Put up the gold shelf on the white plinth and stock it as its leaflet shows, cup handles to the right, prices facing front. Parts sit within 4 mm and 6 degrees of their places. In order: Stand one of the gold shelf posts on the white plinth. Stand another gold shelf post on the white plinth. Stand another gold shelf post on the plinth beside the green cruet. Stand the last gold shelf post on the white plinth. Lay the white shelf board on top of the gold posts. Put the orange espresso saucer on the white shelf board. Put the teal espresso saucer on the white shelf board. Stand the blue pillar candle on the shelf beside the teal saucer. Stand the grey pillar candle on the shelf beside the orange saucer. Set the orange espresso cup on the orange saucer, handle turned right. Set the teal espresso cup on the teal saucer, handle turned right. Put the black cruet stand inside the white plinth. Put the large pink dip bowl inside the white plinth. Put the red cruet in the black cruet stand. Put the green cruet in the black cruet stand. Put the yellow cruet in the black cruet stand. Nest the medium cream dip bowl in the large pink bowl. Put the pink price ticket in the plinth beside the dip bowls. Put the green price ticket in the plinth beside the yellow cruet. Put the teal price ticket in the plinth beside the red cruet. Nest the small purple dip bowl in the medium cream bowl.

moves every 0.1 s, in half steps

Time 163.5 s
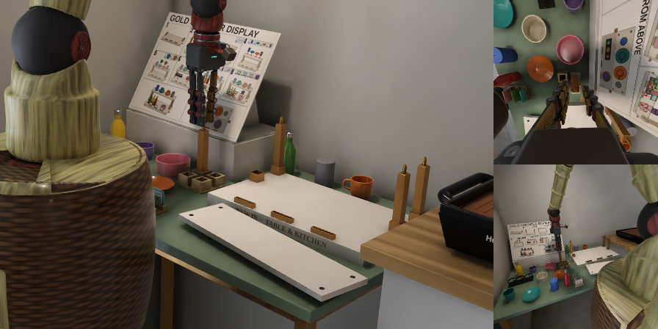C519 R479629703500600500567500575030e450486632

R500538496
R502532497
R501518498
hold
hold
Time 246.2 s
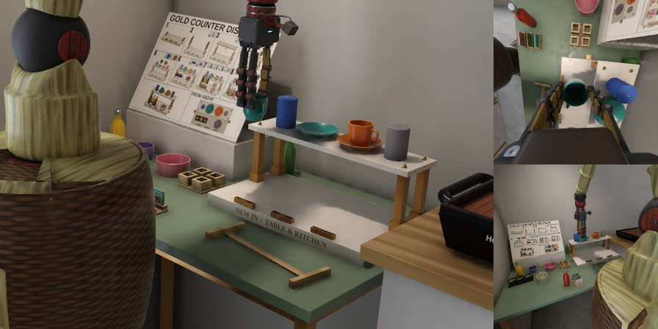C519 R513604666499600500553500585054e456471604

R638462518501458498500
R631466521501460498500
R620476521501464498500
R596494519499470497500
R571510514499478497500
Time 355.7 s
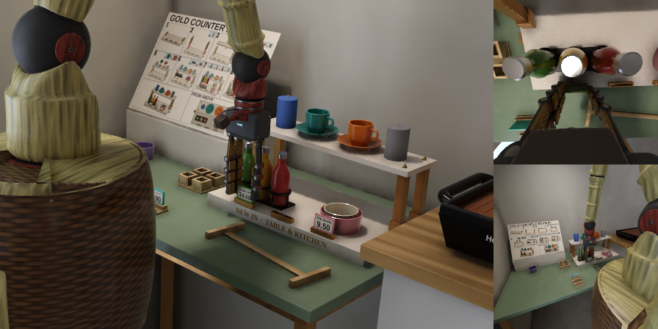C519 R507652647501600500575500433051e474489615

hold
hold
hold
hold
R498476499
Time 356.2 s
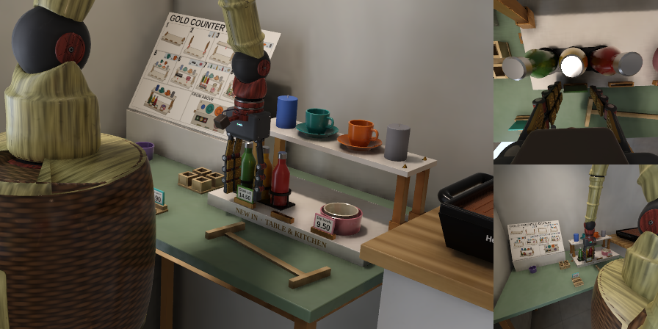C519 R507652647501600500575500433062e474489615

R496454500
R488444500
R469452501
R440464507
R408474511
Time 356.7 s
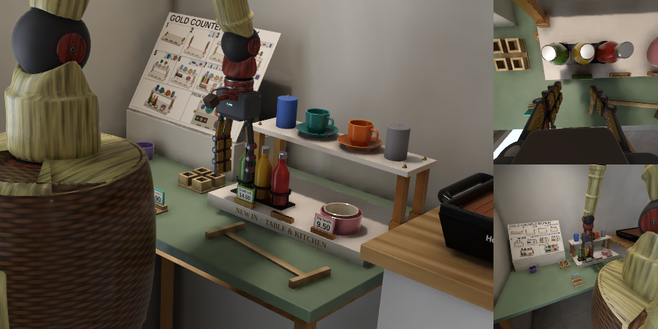C519 R499641648501600500575500433062e466480611

R381482513
R365488516499500502500
R361492516
R368494515
R390502510
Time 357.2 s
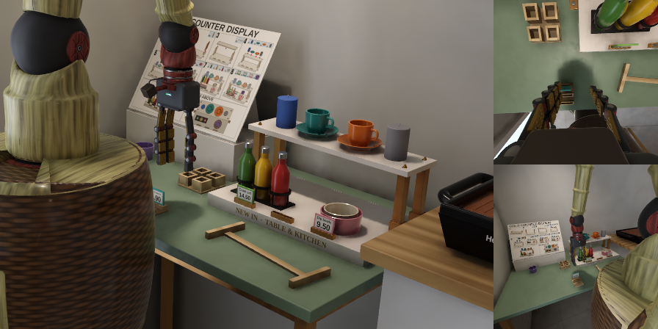C519 R465639652502600500574499433062e447475613

R417510507
R451520504
R480522502
R496516500
hold
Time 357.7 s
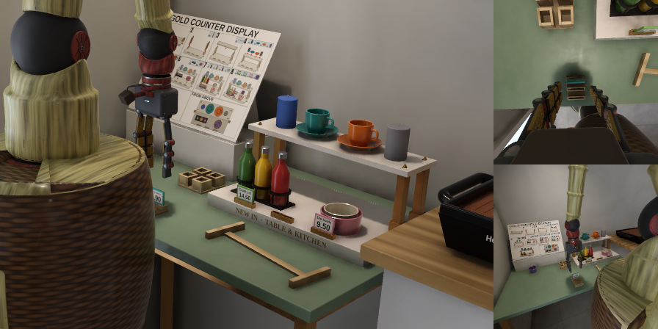C519 R456644653501600499574499433062e442477617

hold
hold
hold
hold
R504498498
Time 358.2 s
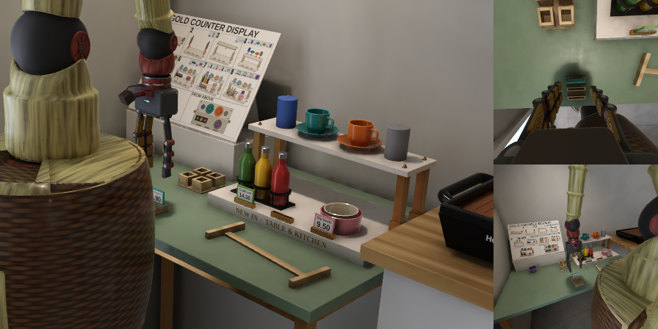C519 R456644653500600500575500433062e442477617

hold
hold
hold
R500518496
R500540496500502500500
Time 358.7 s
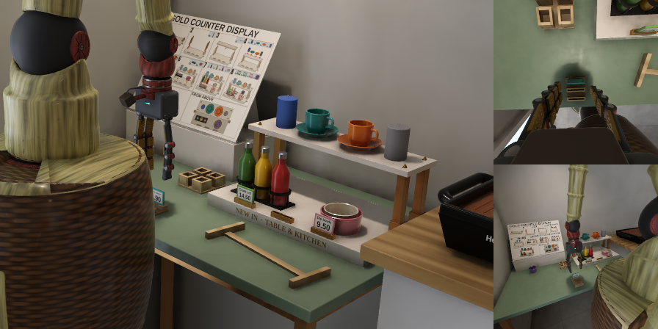C519 R456646652500600500574500433062e443478618

R500552496
R501548498
R501542498
R501534498
R500520496
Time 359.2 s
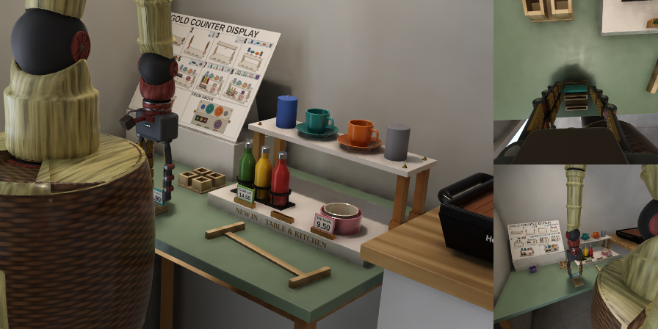C519 R456658653500600499574500433062e446487627

R500506496
hold
hold
R501496498500500500483
hold
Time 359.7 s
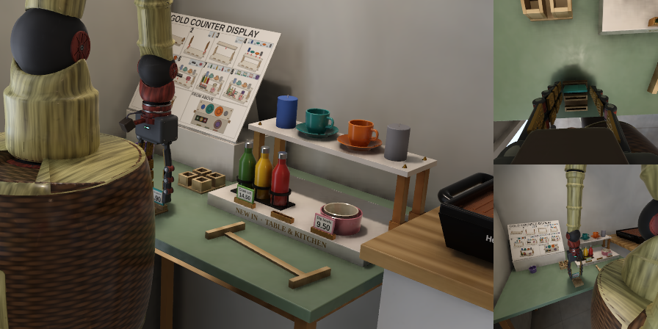C519 R456659652500600500574500433062e447488628

hold
hold
hold
hold
hold
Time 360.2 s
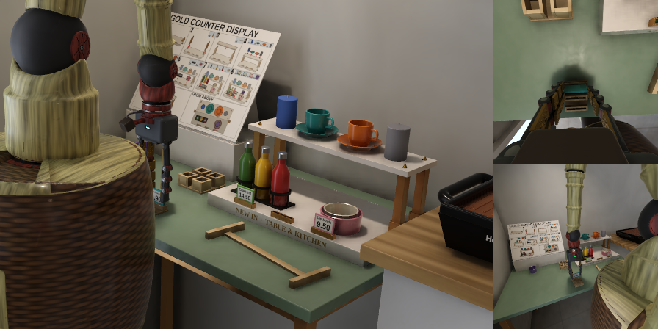C519 R456659652500600500574500433049e447488628

hold
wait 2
R501478498
R505460496
R519446491
R538448483
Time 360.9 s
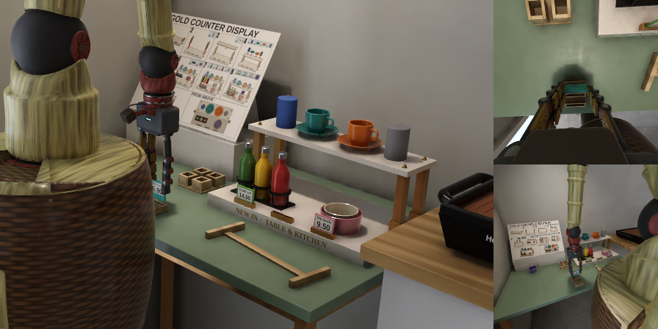C519 R458652652500600500574500433049e446483623

R568452475
R595460465500500500500
R614470460
R621478455
R622484454
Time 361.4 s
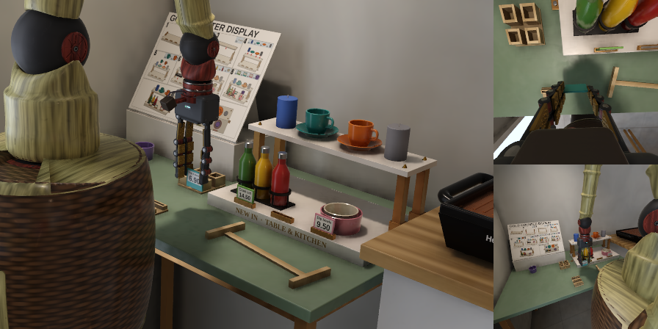C519 R478644645499600501574501433049e457478611

R622486454
R622486454
R621486455
R616488457
R607490461
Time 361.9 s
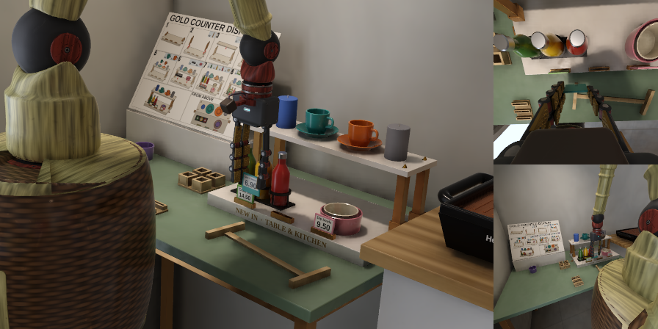C519 R513640633499600501574501433049e472480602

R585500466
R563508476
R535516488
R514520496
R501514498
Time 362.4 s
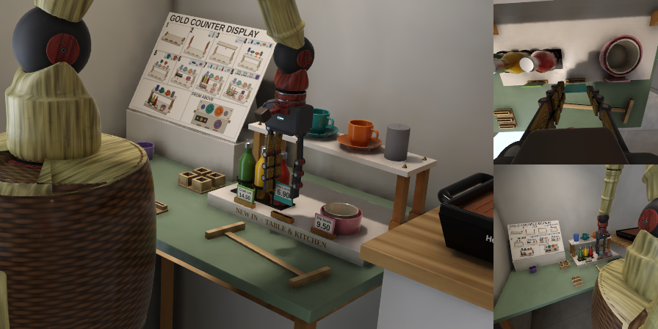C519 R527643628500600500574500433049e481484600

hold
hold
hold
hold
hold
R496496500
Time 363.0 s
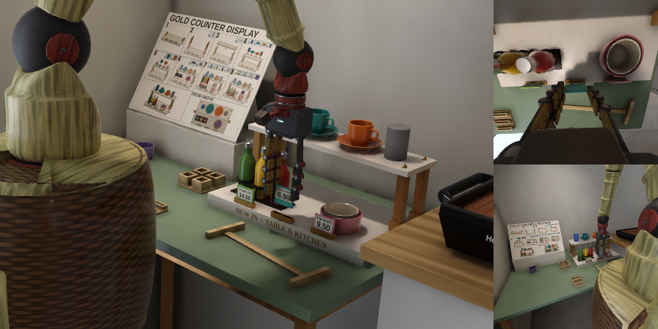C519 R527644628500600500574500433049e481485600

R495496501
hold
hold
hold
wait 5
R498508499
